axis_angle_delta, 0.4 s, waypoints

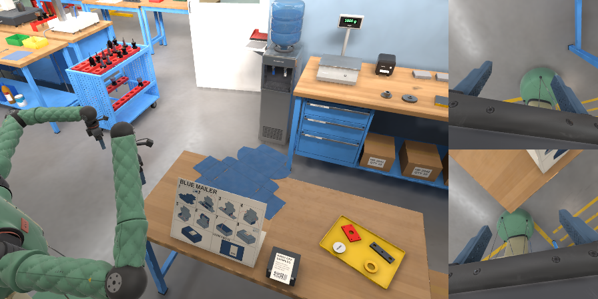R 615 -255 374, 0 0 -100, 0 -100 0, 110. L 617 377 144, 0 0 -100, 0 -100 0, 96. Base. Camera 409 -1159 1212, 45 61 -65, 79 -62 -4

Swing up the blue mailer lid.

right position: 0.2 0.2 -0.1
left position: 0.0 0.1 -0.1; rotation: -0.52 0.52 0.68 0.4
base: 2.9 1.4 -0.9
